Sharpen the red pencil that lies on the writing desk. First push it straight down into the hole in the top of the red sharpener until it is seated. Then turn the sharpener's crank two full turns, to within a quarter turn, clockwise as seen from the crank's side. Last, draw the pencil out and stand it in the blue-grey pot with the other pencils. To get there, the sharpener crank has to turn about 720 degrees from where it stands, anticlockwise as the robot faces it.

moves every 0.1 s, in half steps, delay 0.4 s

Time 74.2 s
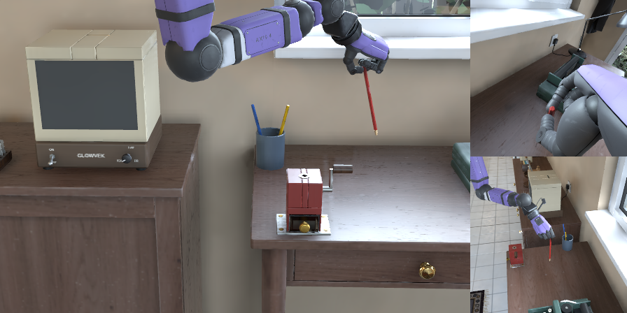C521 R573593630500592539597491522000t517538604i520555603m507533573r492529566l483531558e485562547

R447498579494496502500
R439496573494496504500
R431498567494496504500
R427496563494496504500
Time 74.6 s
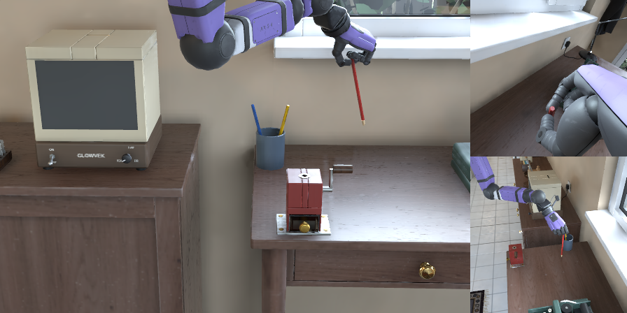C521 R567593647498593536597493524000t517538604i520555603m507533573r492529566l483531558e489559558

R423496555494496504500
R419496549494496506500
R415496545492496506500
R413496539492496504500
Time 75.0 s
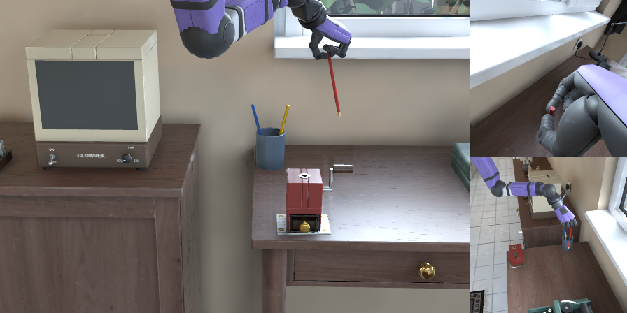C521 R553593661495595532596496527000t517538604i520555603m507533573r492529566l483531558e488556568

R411496535494496504500
R414502527494496506500
R432520521494498504500t501503498i500497499m500500501r499501499l500500502
R454538513496498502500t500502499i500497499m500500503r499501500l500500503
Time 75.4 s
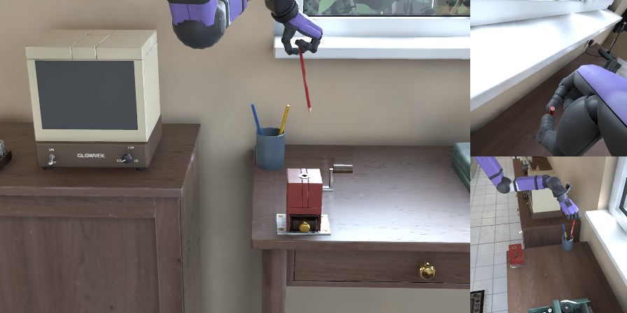C521 R539592669492596528596500529000t517538604i520555603m507533573r492529566l483531558e484554574

R478546504t500501499i500498499m500500504r499501502l500500504
R492540502t500502499m500501503
R500522502t500503499
Rt500503499i500498498r500500498l501500501
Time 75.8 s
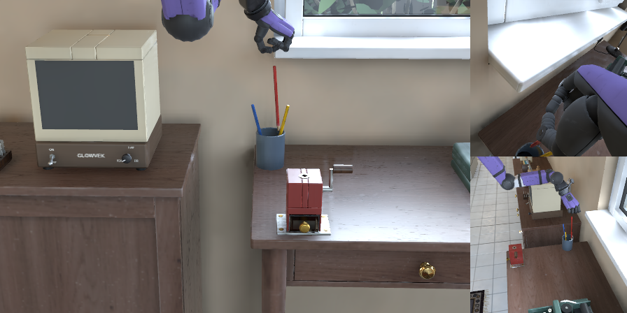C521 R522595674489597524595503531000t518540603i520552602m507533574r492529567l483531559e478552580

Rt500504498i500497498m500500498r500500497l501500500
R500500500i501497498l501500499
R492508486508498494500t500501500i500500499m500499500r500500498l501500501
R483518466518494488500t500494501i499508502m500500505r500501503l500501506
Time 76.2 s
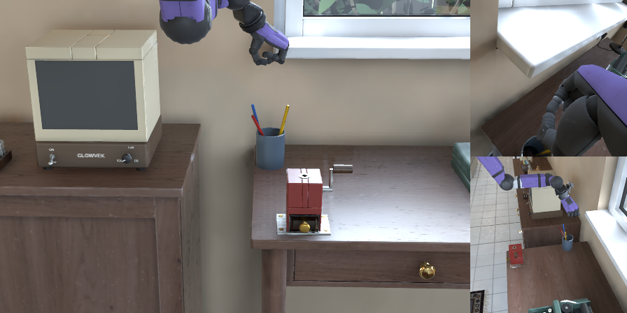C521 R521601674489597524595503531000t518540603i520552602m507533577r492530569l483531561e478553578

R471528444524490484500t499490500i497516503m499503509r500500506l500500505
R471528444528488482500t500488501i498516503m500502505r500500506
R471530446530488480500t500490502i498510502m500501503r500500505l500500502
R473536446532488480500t500495501m500501503l500501502
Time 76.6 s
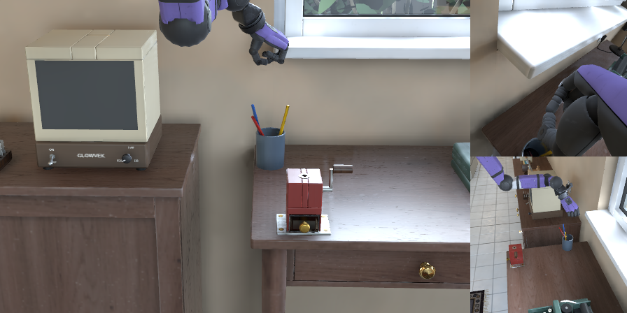C521 R520602672492595529594498533000t517539603i520553602m507533577r492530569l483531561e477556571

R473538448532488482500t500498500r499502503l499502506
R475542452532488482500m500501503
R481548458530488482500m500501502
R485554464530488482500l500500501
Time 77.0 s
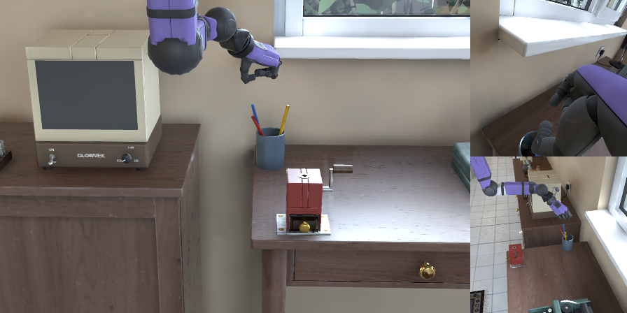C521 R515608661501589546590479538010t517527605i517568605m507535583r492530576l483531566e474562547

R494558476530488482500
R500558490528490482500
R508550504520492488500
R512540514
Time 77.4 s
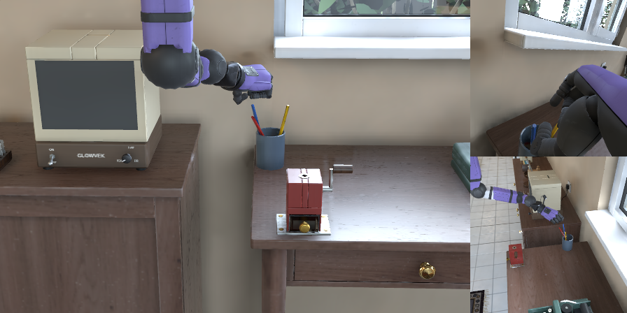C521 R511616653506577564583461539011t517527604i517569605m507536586r491532579l482533570e474563533

R516532514
R512524516
R508516508
hold
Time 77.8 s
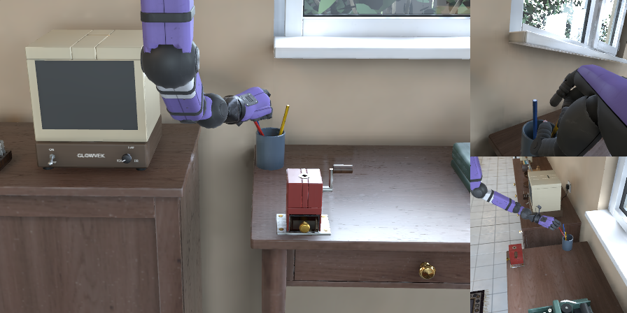C521 R512626653508566574577449538011t517527604i517569605m507536586r491532579l482532570e474563538

hold
hold
hold
R500508504t500501500i500499500
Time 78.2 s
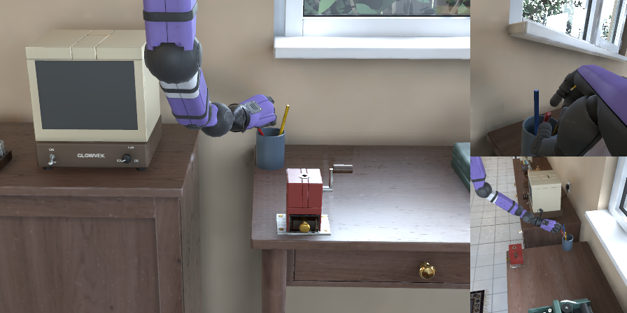C521 R514630655508566574577449538011t517527604i517569605m507536586r491532579l482532570e475563543

R500512508
R500508508
hold
R500502498
hold
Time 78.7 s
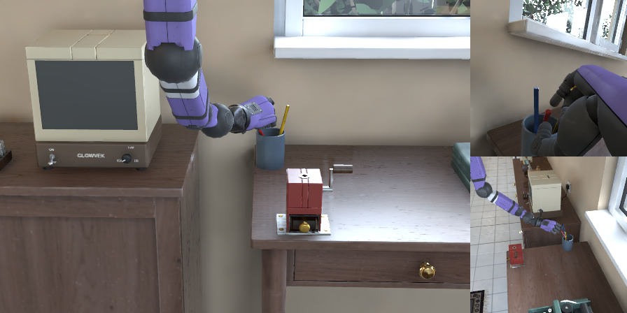C521 R514631655508567574577449538011t517527604i517569605m507536586r491532579l482532570e475563543

hold
Ri500499500
Rt501503499i501496499m500499498r500499497l501500498
Rt500500499i500499500m500500501r500499499l501500500
Rt500503499i500497499m500499499r500499498l501500499
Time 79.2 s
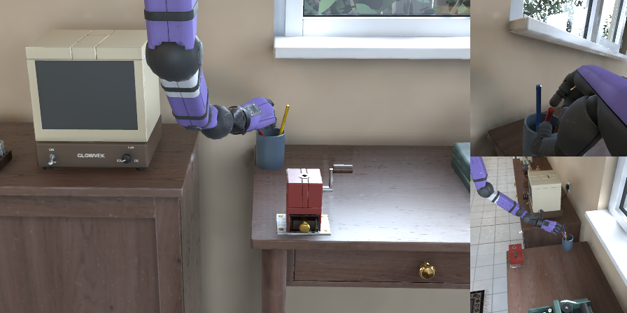C521 R514631656508566574577449538010t517528604i517568605m507536586r491532579l482532570e475563545

Rt500501500i500499500m500500502r500500501l500500502
Ri500498499m499500500r500500499l500500501
Ri500500501m500501501r500501500
Ri500500501r500500499
Rt500504501i501496500
Ri501495499
Rt500504500i501495498
Rt500503500i500495499
Ri500495499
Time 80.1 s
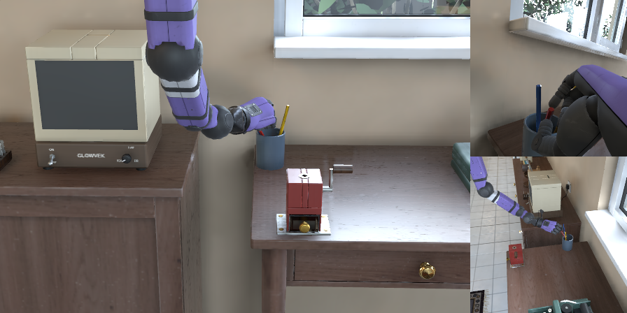C521 R514632656508566574577449538005t518531604i518564605m507536587r491532578l482532570e475563545

Rt500502500i500496499
Rt500503500i501495499
Rt500503500
Rt500504500
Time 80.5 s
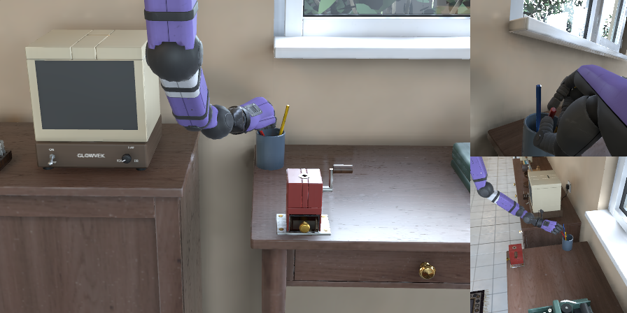C521 R514632656508566574577449538000t518535604i519558604m507536587r491532578l482532570e475563545

Ri500501500
Rt500503500i500501500
Rt500503500
hold
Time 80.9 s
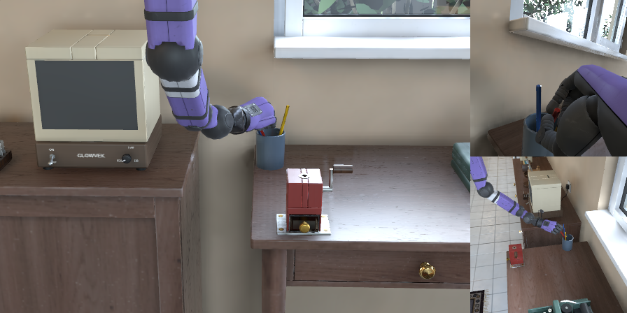C521 R514631656508566574577449538000t517539604i520553603m507536587r491532578l482532570e475563545

Rt500503499
Rt500499498i500498499
Rt500500498i500497498m500498497r500499496l501500498
Rm500498496l501499496
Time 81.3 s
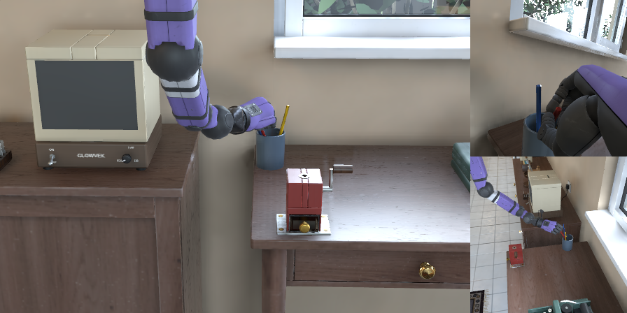C521 R514631656508566574577449538000t518542605i520554603m507537587r491532578l482532570e475563545

Rt500501499m500498496r500499496
Ri500498499m500498496r500499496l501499496
Rm500498496r500499496l501500497
Rt500502499m500499496r500499496
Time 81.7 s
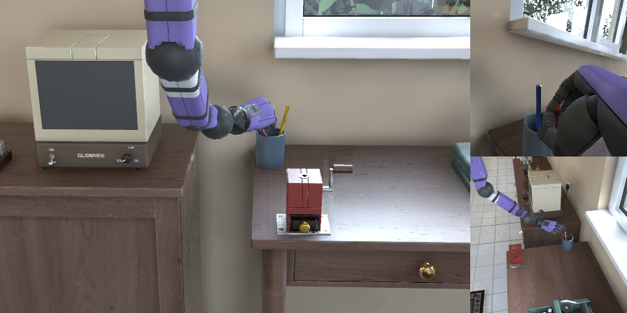C521 R514631656508566574577449538000t518541603i520552602m507535584r491531576l482532568e475563545

R498500498
R494488492t501500499i500501500m500501500r500500499l501500502
R488476486500502498500t500496501i499505501m500501503r500501503l500500502
R486470482492508494500t501494501i499508502
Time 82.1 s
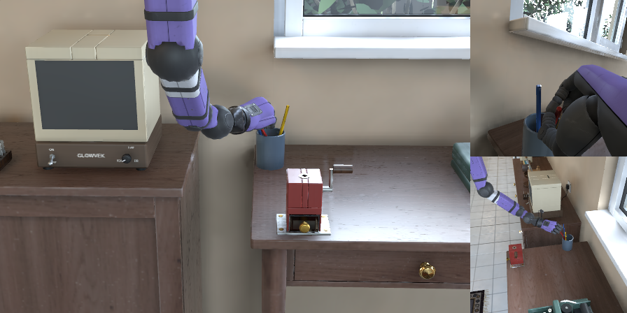C521 R514631656508566574577449538000t517541603i520552602m507533580r491530572l483531563e475563545

R486472486482514490500m500501503r500501503l500500502
R488472486476518488500t500497500m499501503r500501503l500501502
R488474486474518488500m499501503r500501503l500501502
R488474484474518488500m500501503r500501503l500502505
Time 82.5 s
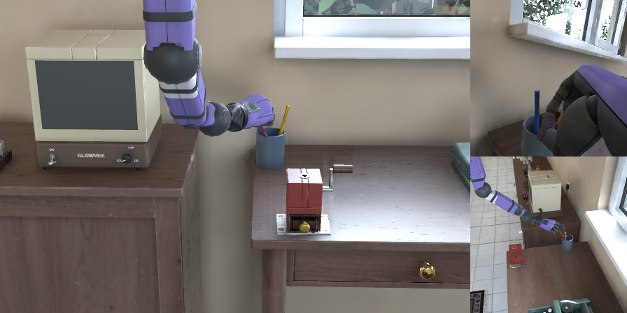C521 R512628653510568573577448537000t518538604i519556603m507534581r492530574l482531565e474563540

R488476486476518488500m500501503r500500502
R492484490484512492500
hold
Rl500500501
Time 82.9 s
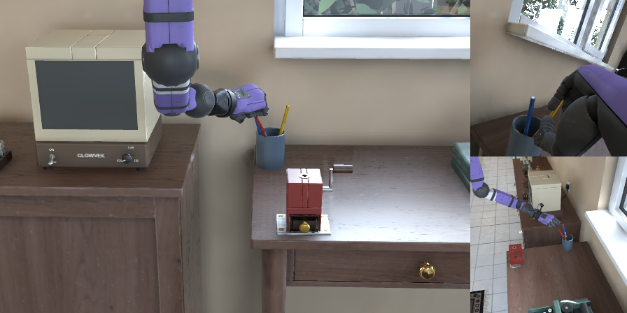C521 R511623650525577558577448537000t518535604i519560604m506535585r492531577l482532567e473563539

hold
hold
Rt500499501i499502502m500501501
Rt500492508i499511511m499506511
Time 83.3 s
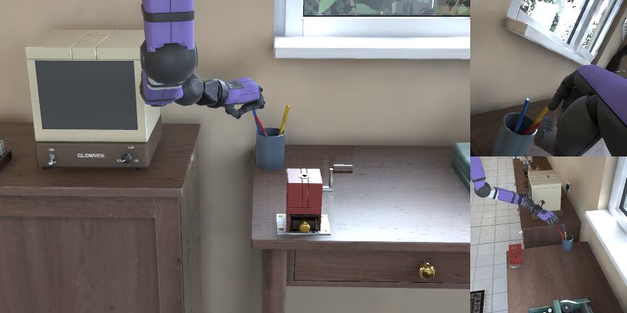C521 R510621648531580552577447536000t518535604i519560604m506536587r492531579l482533570e473563541

Rt501480515i498525516m498519526
Rt499464517i502536513m499547534
Rt499467511i505531505m499556525
Rt500475503i505516499m502547511
Rt499487499i504508498m502528501
Rt498494499
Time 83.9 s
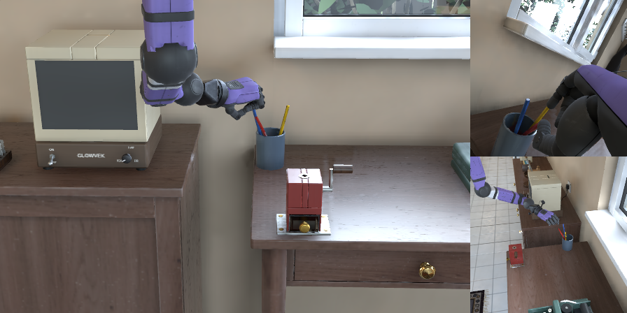C521 R510621648531580552577447536025t518522615i517577618m505547605r492531579l482533570e473563541

hold
R500502502t499510500i501493502m500491499
R502504502498502498500t499513500i500489503m500488500
R504506504496502498500t500512500m500489500
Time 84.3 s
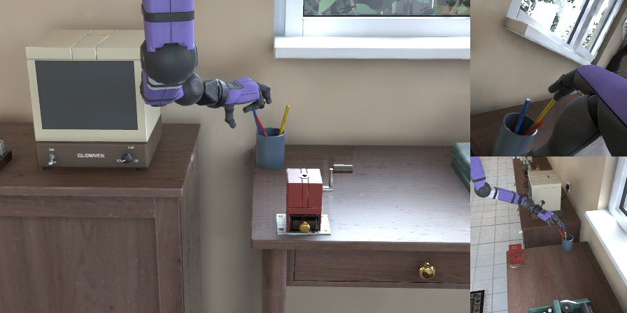C521 R510621648531580552577447536093t517491622i523602619m506602623r492531579l482533570e473563541

R506506504t500512500i500493502m500488500
R508506502496502500500t500511500i500489501m500488500
R506506502t500510500i500483501m500488500
R504506504496502498500t500507500m500488500
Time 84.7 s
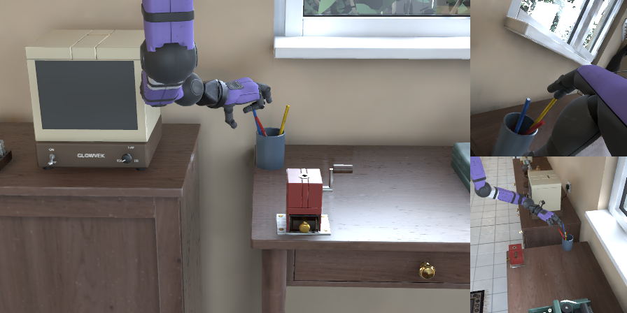C521 R510621648532580551577447536080t515500622i524596621m506595623r492531579l482533570e472563543

R504506504t500505500i500488500m500488500
R504506504496502498500t500504500i500489500m500487500
R506506502t500505500i500494500m500494500
R506506504496502500500t500507500i500495500m500496500
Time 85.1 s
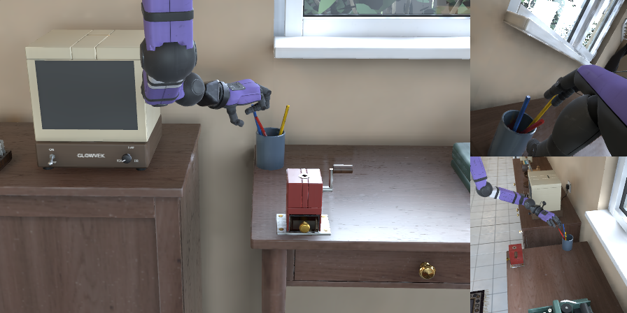C521 R511623649532581549577448537054t515512622i524581623m506581623r492531579l482533570e472563544

R506506504t500508500
R506506504
R504506502498500498500t500504499i500496500m500496499r500500498l500500499
R504506504t500503500i500499500m500499500r500500499l500500501
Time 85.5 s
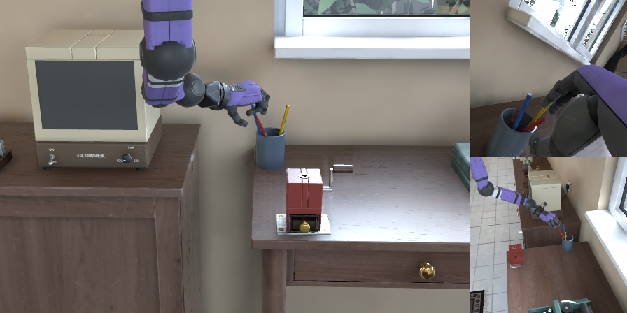C521 R512624650534582546577447537036t515518622i524569623m506569623r492531579l482533570e472562547

R502508504t500504499i500498499m500498499r500500499l501500500
R504508502t499502500i500501500m500501500l500500501
R502508504m500501500
R502506504
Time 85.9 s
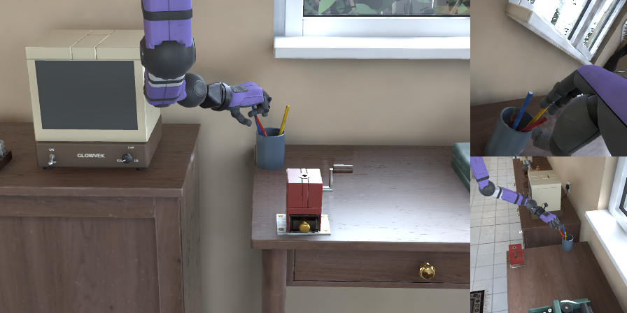C521 R513625650534582545577448537027t516525622i524567623m506567623r492531579l482533570e472562548

R504506504
R504506502
R502504502
hold
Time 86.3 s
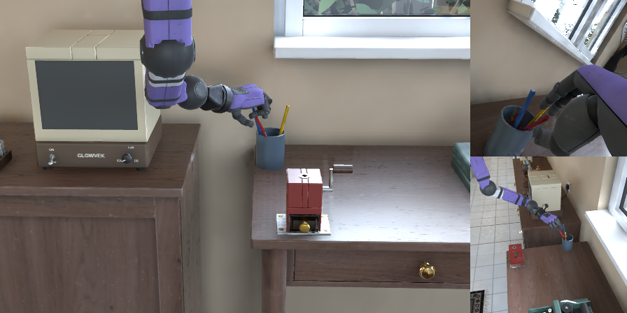C521 R514627651535582545576448538024t515528622i524567623m506566623r492532578l482532570e471562550

hold
Rt500502500i500497500
R500500498t501506498i500495499m500497499r500499497l501500498
Rt500505500i500493499m500495500r499500500l501500500
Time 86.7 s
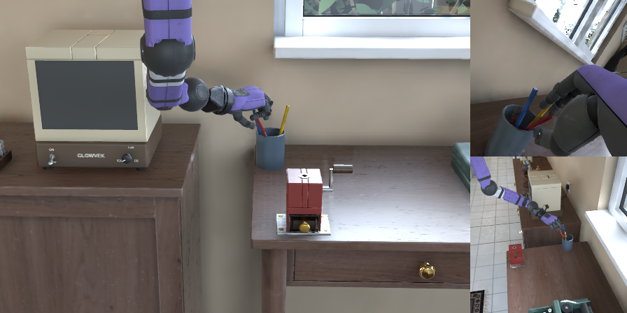C521 R514628651535582545576447538024t515528622i524567623m506567623r492532578l482532570e471562551

hold
Rm500497501r500500501
Rt500503500i500498499m500496500
Rt500504500i500496499m500495500
Ri500499500m500495500
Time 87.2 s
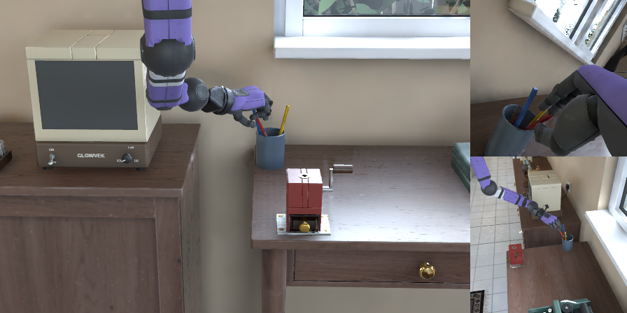C521 R514628651535582545576448538015t515532621i524561622m506563622r491531578l482532569e471562551

Rt500504500i500502500m500495500
Rt500504500i500502500m500495500
Rt500504500i500496499m500495500
Rt500504500i500498500
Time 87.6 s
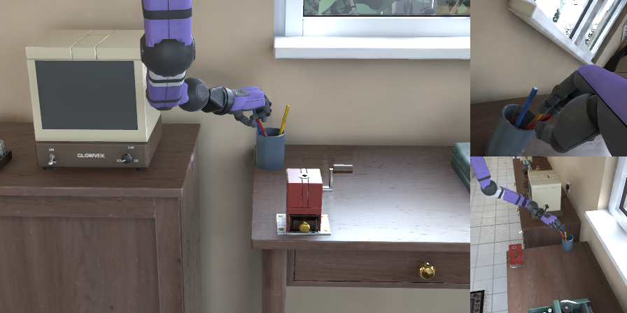C521 R514628651535582545576448538007t515535622i524557622m506558623r491531579l482532570e471562551

Rt500504500i500501500
Rt500501500i500501501
Rt500504498i499497499m500497498r500499497l500500499
Rt501506497m500496498r500499496l501499496
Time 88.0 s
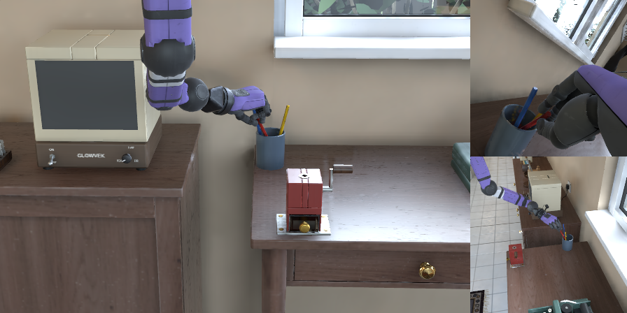C521 R514628651535582545576448538001t515539622i524558622m506553623r491531579l482532570e471562551

Rt501507497i499496499m500496498r500499496
Rr500499496l502499496
Rm500499500r500499496l502500496
Rt500502499i500497499r500499496l501500496
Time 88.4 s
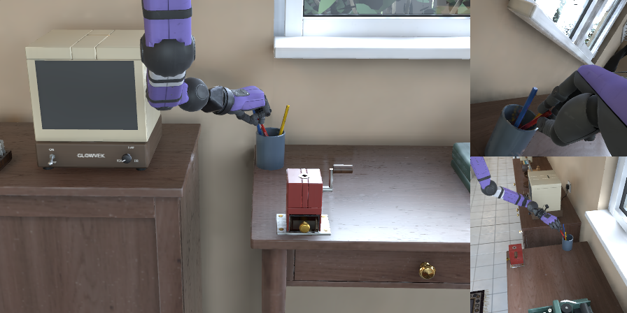C521 R514628651535582545576448538000t515541622i524558622m506551623r491531578l482532570e471562551

Rr500499496
R506494498500500504500r500499496
R512484496500498512500t500504499r500500497
R520470498496496520500
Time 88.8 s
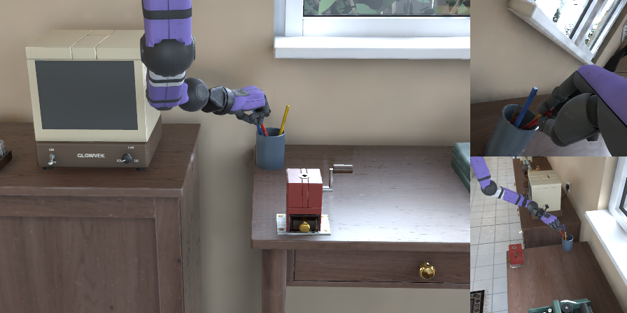C521 R514628651535582545576448538000t516542621i523557622m506549622r492530573l483531564e471562551

R524454506488496526500
R528444520480496528500
R530446532474498530500l500500501
R529456540470498528500
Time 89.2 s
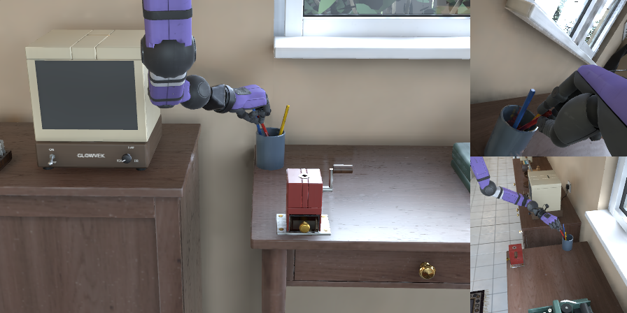C521 R516626651530584545579452538000t515542621i524556622m506549622r492529570l483531561e473563546

R527468550468498524500t500505498i499497499m500498499r500500498
R523482552466498519500i499498499
R521494554466500515500i499497499
R521504552466500515500t500506498r500500498l501500500
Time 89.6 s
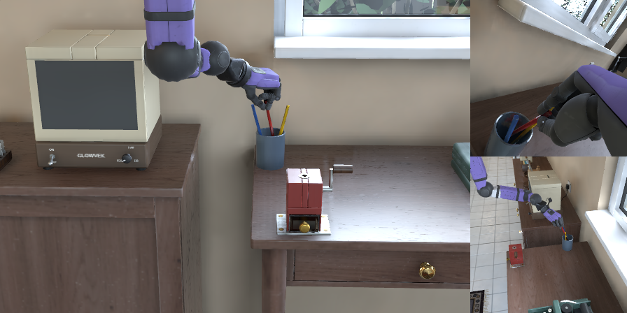C521 R520617655512594532585474545000t516542622i524556622m506549622r492529570l483531561e475562550

R523514550466500515500i499496499m499498499r500500497l501500499
R521520544472500514500
R516524532478500510500r500500497l501500499
R510526516486500506500r500500497
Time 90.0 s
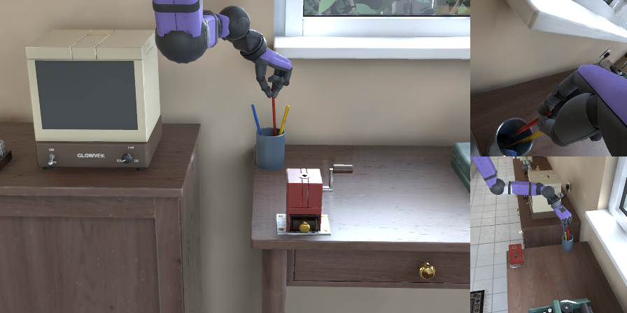C521 R524614664499600509587496549000t516542621i524557622m507548622r492529569l483531561e479555572

R504522510492500504500
R500518504t500505498i500497499
R500514502t500504499m500499500r499500499l500500502
Rt500503499i500498500r499500500
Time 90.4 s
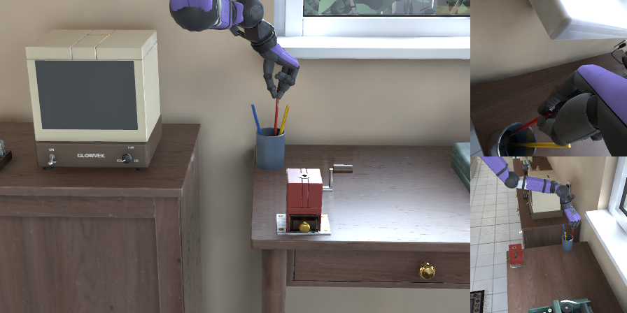C521 R527618671491599492587512549000t516542621i523557622m506549622r492529568l483531560e483547587

Rr499501501l500500503
R502500500r500501502l501501503
Ri499497499l501501503
hold
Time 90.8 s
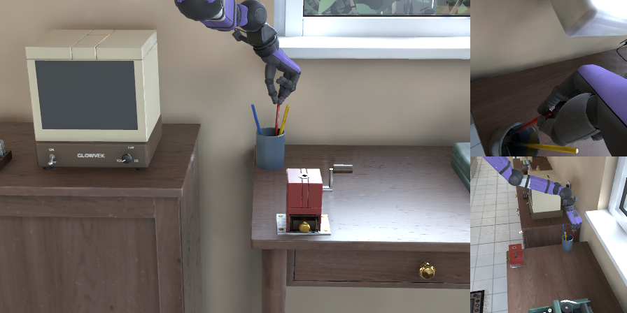C521 R528621672489599488586515548000t516542621i524557622m506549622r492529567l483531559e484544591

Ri499498500
Rt500501500i500499500m500499500l500499500
Rt500499500i500501500m500501500l500500499
Rt500498500i500502501m500503500
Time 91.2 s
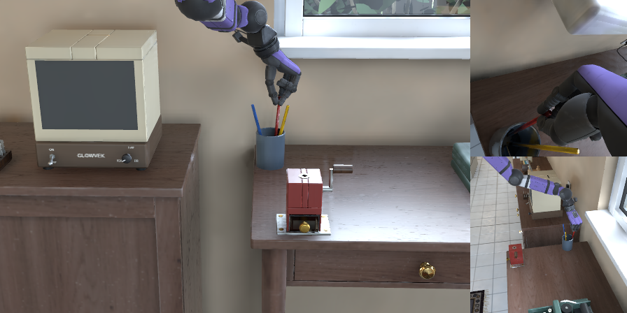C521 R528622672489599488586515548000t516542622i524557622m506549622r492530570l483531562e484544591

Rt500496500i500504501m500504500
Rt500495500i500504501m500505500
Rt499490500i500511501m500516500r500501503l500500502
Ri500507500m500513500
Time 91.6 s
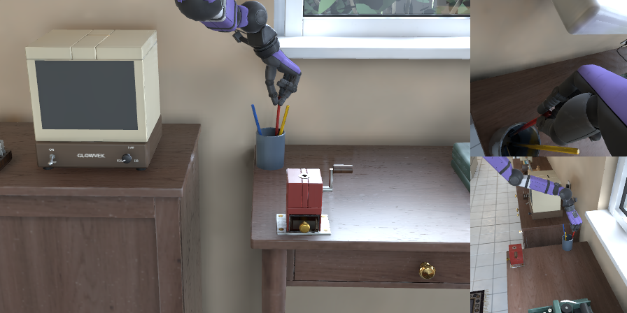C521 R528622672489599488586515548000t516541622i524558622m506549623r492530570l483531561e484544591

Ri500503500r499501503l500500506
Ri500498499r499500506l500501508
R500498500t500496500i500501500m500503500r499501503l500501502
R500490502t500494500i500504500m500505500r500500502l500501502
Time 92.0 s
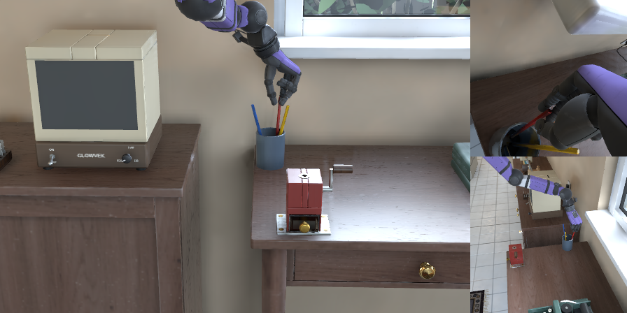C521 R528622672489599489586515548014t516534622i524566623m506560623r492530571l482531562e484544591

R500480502i500504500r500500501l500501502
R502466502
R504456498r500500501
R502444490l500500502
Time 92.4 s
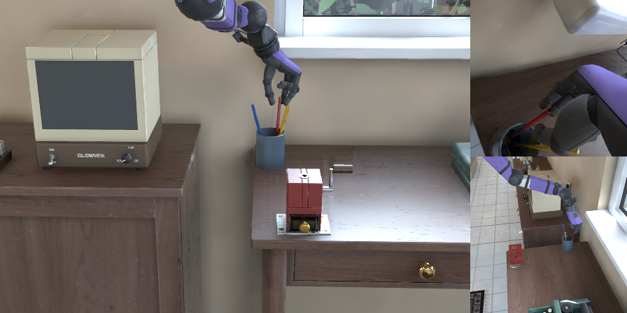C521 R528621672489599489586515548023t515529622i524567623m506567622r491531576l482532567e484544591

R500438480
R498438468
R499444464
R497458464
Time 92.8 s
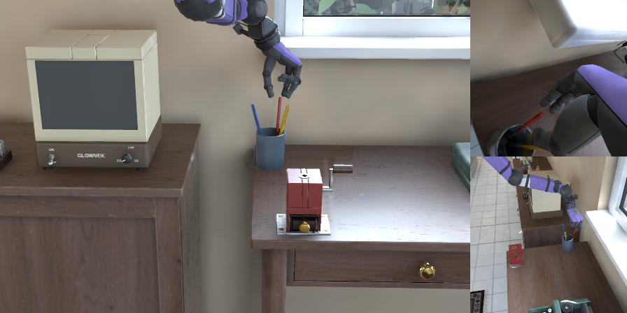C521 R529614672490599489586515548030t515525622i524570623m506570622r491531578l482532569e484545591

R498472470
R500486480
hold
hold
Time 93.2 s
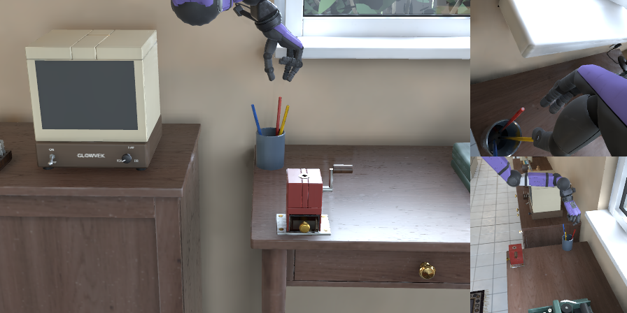C521 R529602666489599489586514548030t515525622i524570623m506570622r491531578l482532570e482546588

hold
hold
hold
hold
